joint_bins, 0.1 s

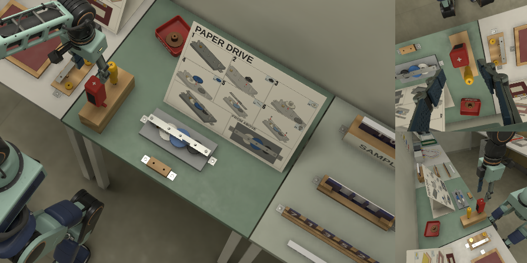R joints 17 -6 1 119 -1 65 -14, 356 -93 296, 1 -2 -100, 2 100 -2, 66. Torso joints 328. Base. Camera -175 -644 1746, 34 15 -93, 52 -85 6

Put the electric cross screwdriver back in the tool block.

done
